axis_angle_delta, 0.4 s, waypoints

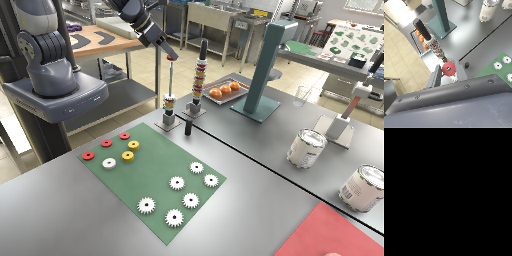R 494 159 286, 44 55 -71, 79 -61 1, 34. Base. Camera 859 -420 512, -32 73 -61, 87 48 11

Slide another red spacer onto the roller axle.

position: -0.1 0.2 -1.3; rotation: 0.70 0.62 0.36 0.6; gripper: 3.1
base: 0.0 0.0 0.0
